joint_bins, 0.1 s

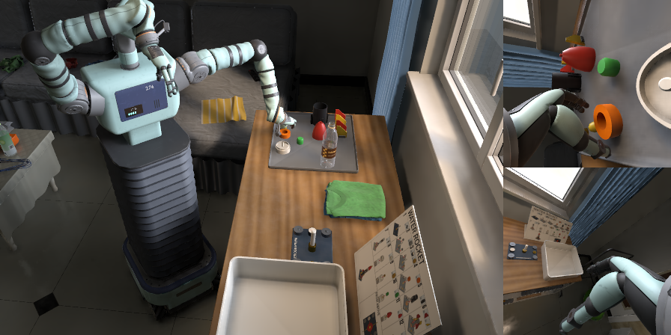R joints 148 48 -90 90 -103 105 -142, 405 -10 643, 0 0 -100, 100 0 0, 81, tips 13 -10 103, 18 89 104, 3 90 105. L joints -18 92 -42 98 60 -77 131, 76 666 48, -53 8 -84, -15 -99 0, 70, tips 12 2 105, 18 -81 106, 4 -81 105. Torso joints 293. Base. Camera 1483 -381 1242, -66 40 -63, 53 85 -2

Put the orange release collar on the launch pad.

128 128 128 128 128 128 128 255 128 128 128 128 128 128 128 128 128 129 126 128 126 127 127 127 221 128 128 128 128 128 128 128 128 128 128 128 128 128
